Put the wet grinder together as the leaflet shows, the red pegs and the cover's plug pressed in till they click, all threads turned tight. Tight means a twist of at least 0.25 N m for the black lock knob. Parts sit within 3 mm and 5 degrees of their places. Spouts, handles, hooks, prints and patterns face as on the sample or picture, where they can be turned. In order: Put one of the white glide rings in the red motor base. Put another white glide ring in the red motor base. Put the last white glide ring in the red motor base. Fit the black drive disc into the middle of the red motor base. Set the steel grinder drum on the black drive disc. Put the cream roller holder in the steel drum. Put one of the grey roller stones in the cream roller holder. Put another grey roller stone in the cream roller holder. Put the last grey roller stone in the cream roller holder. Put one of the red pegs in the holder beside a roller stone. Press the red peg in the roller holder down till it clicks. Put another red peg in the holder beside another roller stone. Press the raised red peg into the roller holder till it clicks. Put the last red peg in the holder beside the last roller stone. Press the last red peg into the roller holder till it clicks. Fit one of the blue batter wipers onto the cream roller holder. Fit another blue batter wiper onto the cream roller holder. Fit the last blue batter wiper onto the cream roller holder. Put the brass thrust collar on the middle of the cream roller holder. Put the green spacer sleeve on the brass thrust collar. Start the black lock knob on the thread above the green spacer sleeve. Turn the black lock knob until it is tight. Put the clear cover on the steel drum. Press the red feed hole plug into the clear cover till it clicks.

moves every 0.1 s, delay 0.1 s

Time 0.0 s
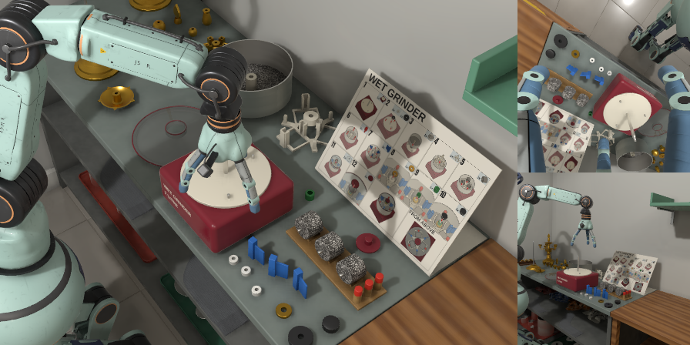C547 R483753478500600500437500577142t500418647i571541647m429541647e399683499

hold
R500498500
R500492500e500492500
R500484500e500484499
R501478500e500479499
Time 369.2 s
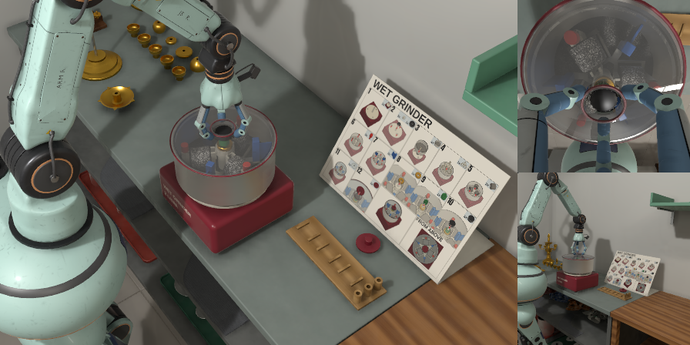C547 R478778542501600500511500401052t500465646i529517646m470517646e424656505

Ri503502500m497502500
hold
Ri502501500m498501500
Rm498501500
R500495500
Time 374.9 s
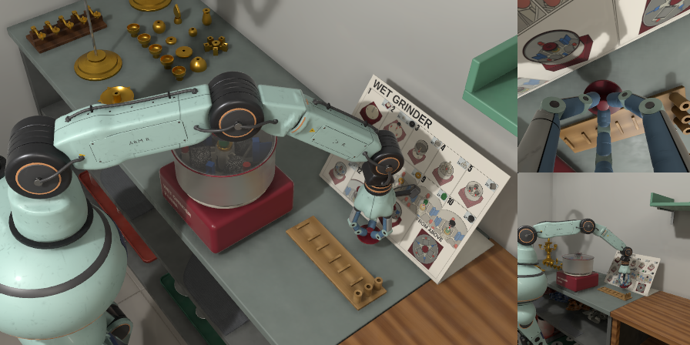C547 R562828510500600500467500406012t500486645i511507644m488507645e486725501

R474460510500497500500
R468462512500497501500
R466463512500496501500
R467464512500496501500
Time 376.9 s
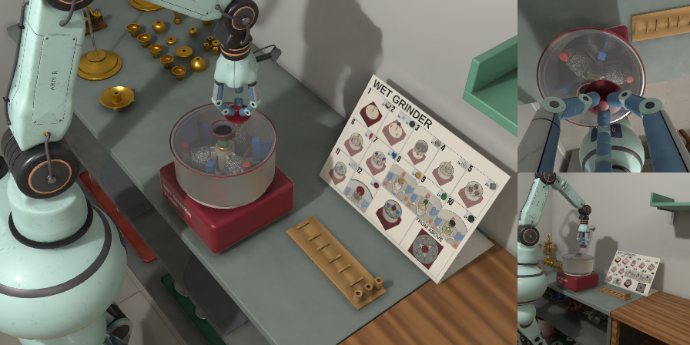C547 R485761540501600500493500400011t500486645i511507644m488507645e421654501

R484501507
R493501503
R498500501
hold
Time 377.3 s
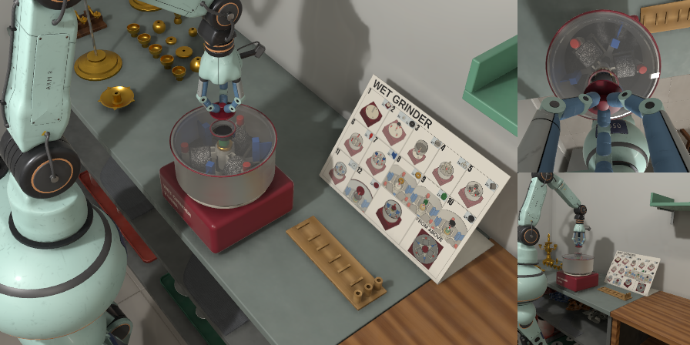C547 R479761542500600500493500400012t500486645i511507644m488507645e416653500

R500500500500499500500
hold
hold
R501509500
R501519500
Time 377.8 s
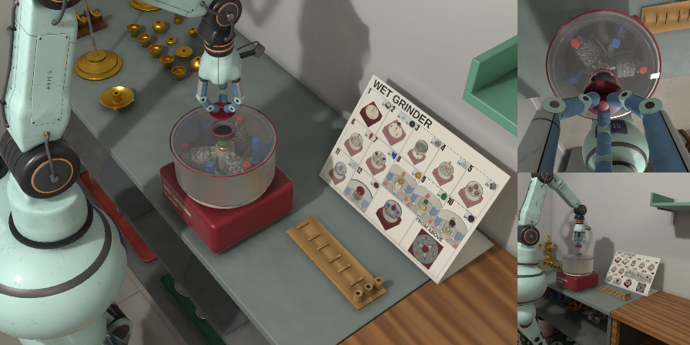C547 R479761542500600500494500400012t500486645i511507644m488507645e416653500

R501522500501500501500
R501519500
R500515500
R499511500
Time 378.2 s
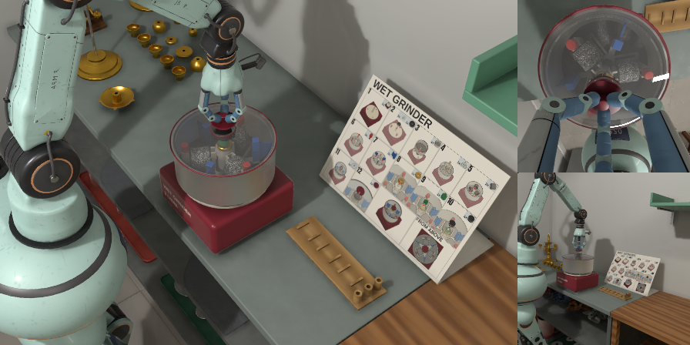C547 R479770542499600501494501400011t500486645i511507644m488507645e421655503

R500505500
Ri484489490m517489490
hold
hold
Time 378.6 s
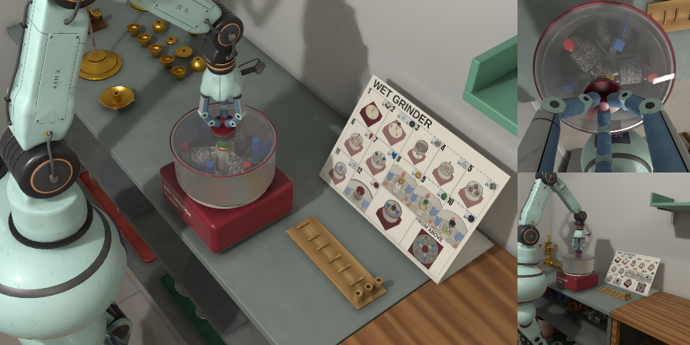C547 R479772542499600501494501400011t500486644i511507644m487508645e422655504

R500502500
R500502499
hold
R500502500m518489488
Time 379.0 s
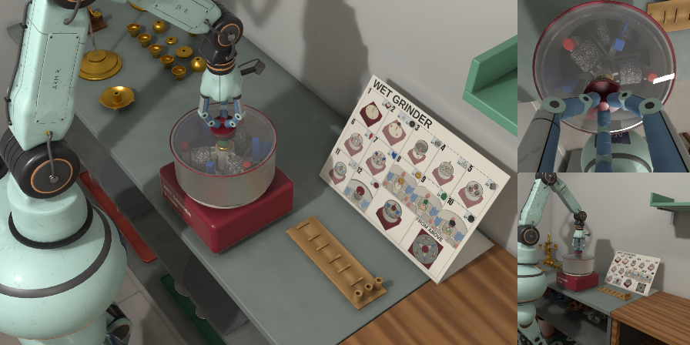C547 R479772542500600501494501400011t500486644i511507644m487507645e421655503

hold
hold
R499502499
hold
hold
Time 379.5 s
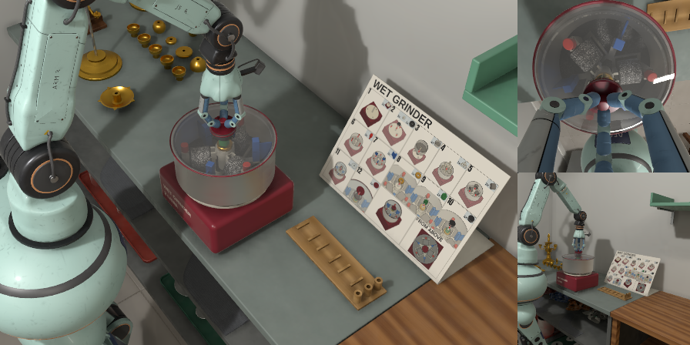C547 R479772542500600501494501400011t500486644i511507644m487507645e421655503

R499502499
R498502498
hold
hold
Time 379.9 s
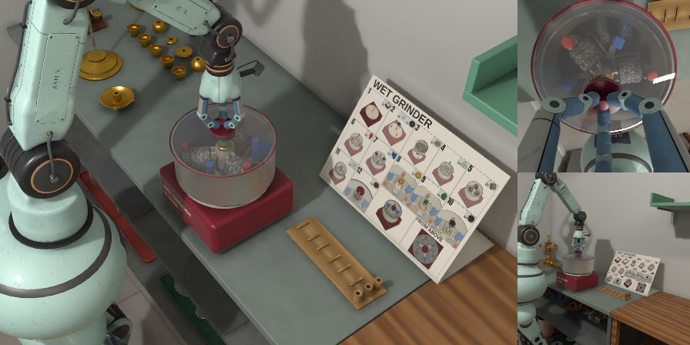C547 R478773541500600501494501400011t500486645i511506644m488507645e421655503

hold
R500505500
R500511500
R500515500
R500519500
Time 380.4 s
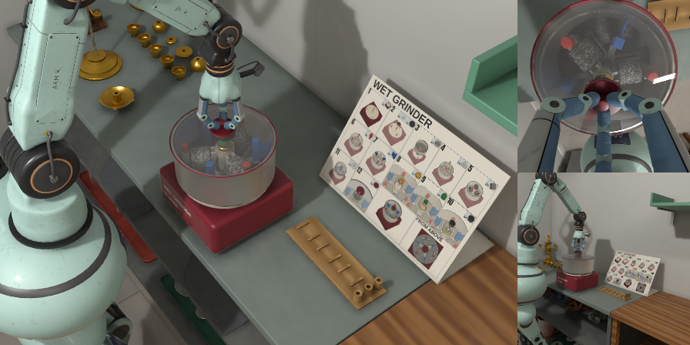C547 R478773541500600501494501400011t500486645i511506644m488507644e422655504

R500519499
hold
hold
R500512499
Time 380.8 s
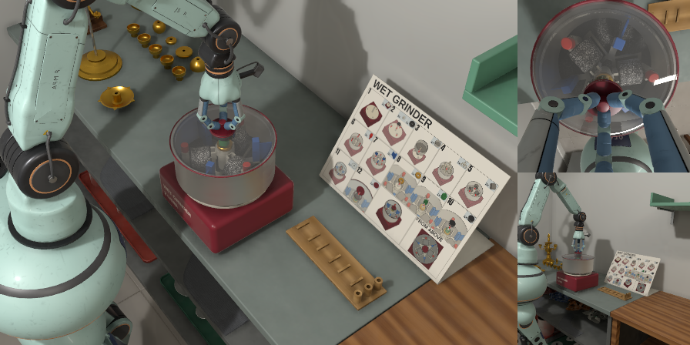C547 R478774541500600502494502400011t500486644i511507643m488507643e422655504

R500505500
R500499500
R500495500
R500495500
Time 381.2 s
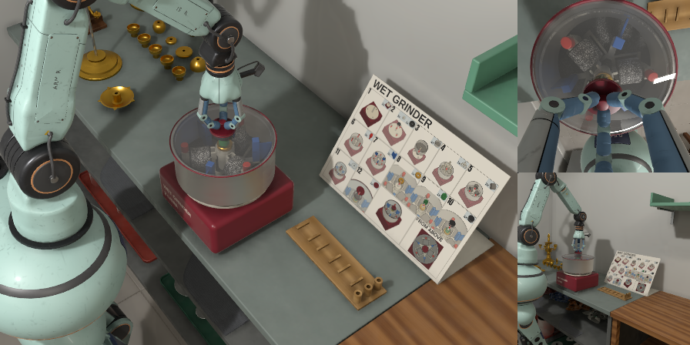C547 R478773541499600501494501400011t500485645i511506644m488507644e421655503

hold
hold
hold
R500503500
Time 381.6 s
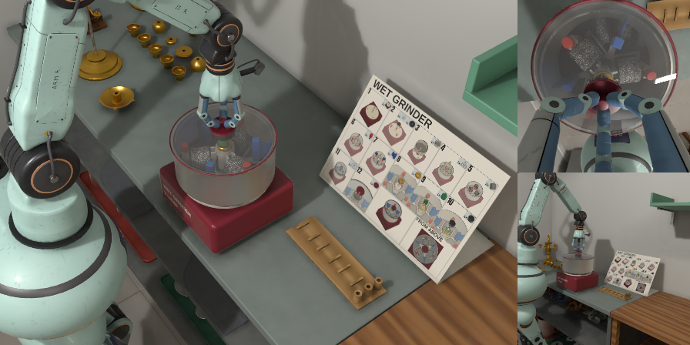C547 R478772541499600501494501400011t500485645i511506644m488507644e421655503

R500505500
R500504499
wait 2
Rt500511494i487493492m513493492
Rt500504499i495497498m505497498
Rt500499500i501500500m499500500
Rt500497500i503501500m497501500
Rt500495500i504502500m496502500
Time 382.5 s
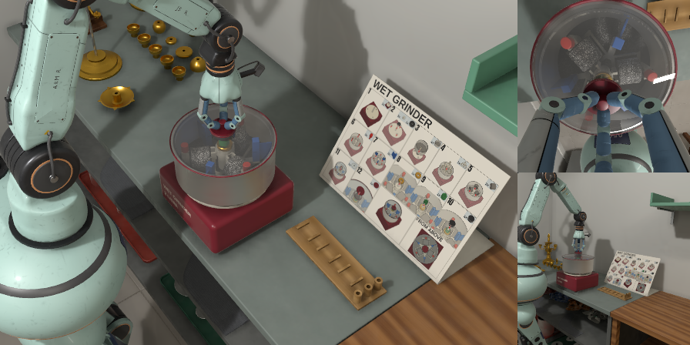C547 R478773541500600501494501400013t500484646i512507645m487507645e422655504

Rt500482500i517510501m484510501
Rt500474501i519512502m482511502
Rt500475500i519511501m483511501
Rt500488500i515509501m486508501
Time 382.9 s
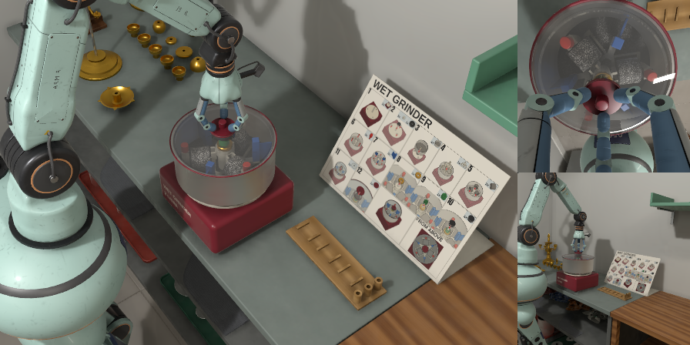C547 R478773541499600501494501400042t500467646i523513645m476514645e422655504

Rt500502501i506504501m494503501
Rt500506501i500500501m500500501
Ri497498500
Rt500503500m503499500
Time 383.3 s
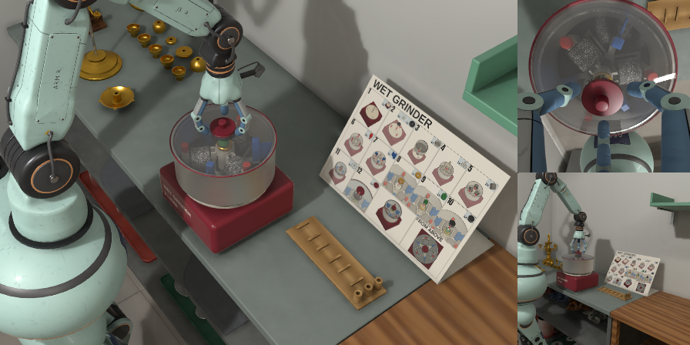C547 R478773541499600501494501400066t500459646i536521647m465520647e422655504

Rt500501500
R500499500
R500493500
R499486500
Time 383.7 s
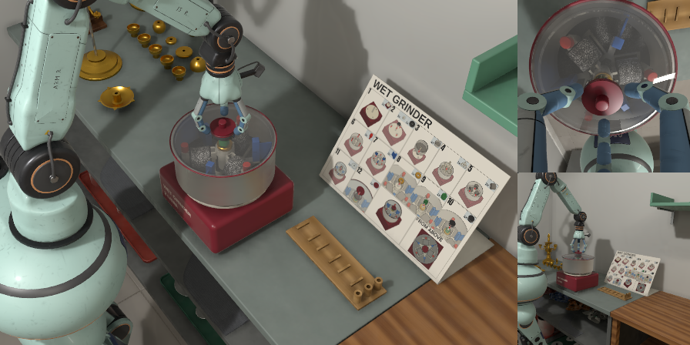C547 R478773541499600501494501400061t500462646i533519646m467520647e422655504

R497480499
R495477497
R491471494
R488466491
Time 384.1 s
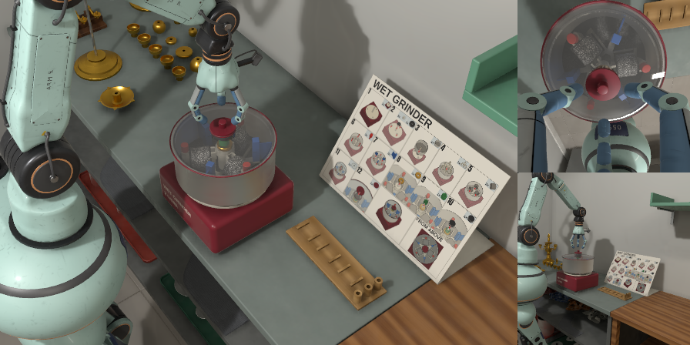C547 R477764540500600501494501400060t500462646i533519646m467520647e417653500

R486465490
R487468491
R491476493
R494485496
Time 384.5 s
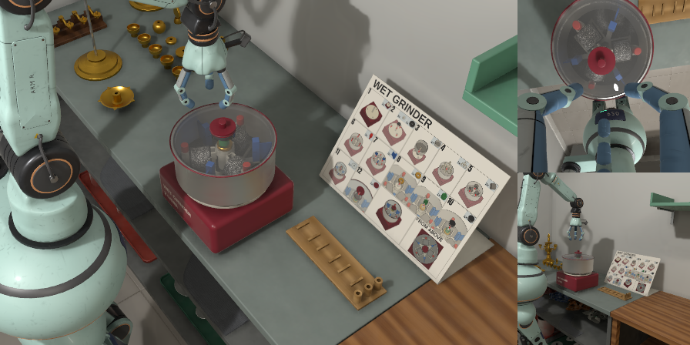C547 R471749536500600501494501400060t500462646i533519646m467519647e405650493

R497492498
hold
hold
hold
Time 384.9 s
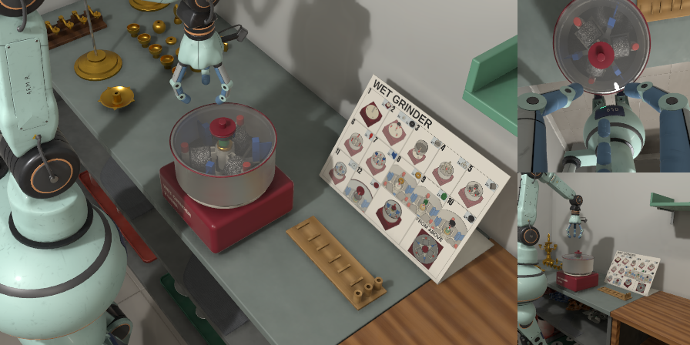C547 R470746535499600501494501400060t500462646i533519646m467519647e402650491

hold
hold
hold
hold
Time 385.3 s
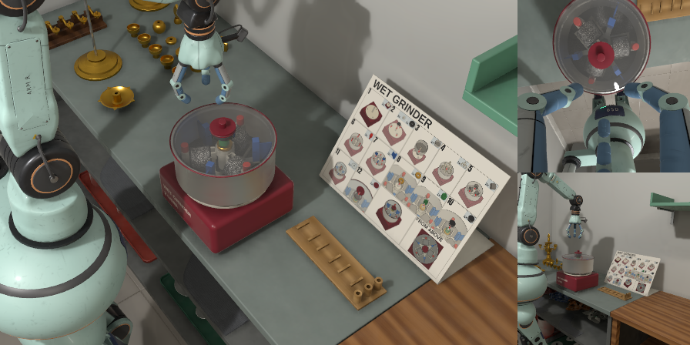C547 R470746536499600501494501400060t500462646i533519646m467519647e402650491

hold
hold
hold
hold
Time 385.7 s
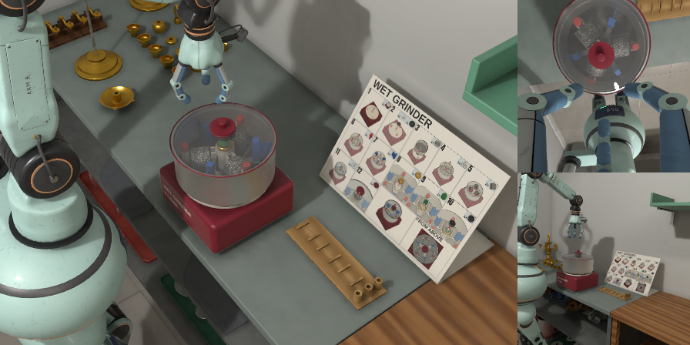C547 R470746536499600501494501400060t500462646i533519646m467519647e402650491

done
